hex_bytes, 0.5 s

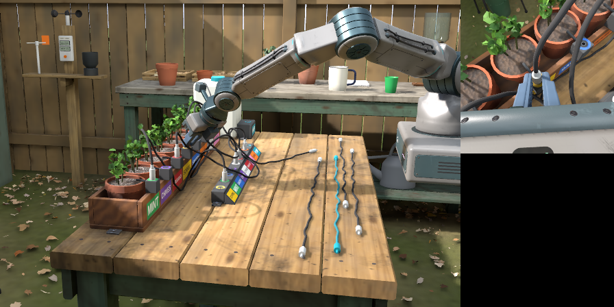R -116 362 1530, -50 69 52, 72 -1 70, 14. Base. Camera 487, 0 25 97, 100 -1 0

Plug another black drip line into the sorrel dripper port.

80780773F800800800CB3800800800
